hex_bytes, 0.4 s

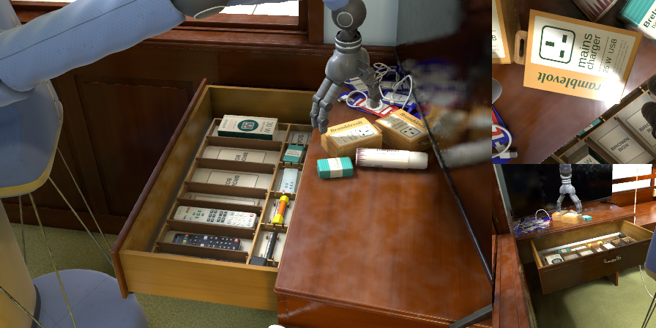R 193 880 1342, 2 100 0, -87 2 -49, 144, tips 0 -84 177, 15 82 178, -15 83 178. Base. Camera 1823, -4 61 79, 100 7 0

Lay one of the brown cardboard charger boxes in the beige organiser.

7F381390B7E47F581C1AF8008308078007DF8088007DF80C800800800
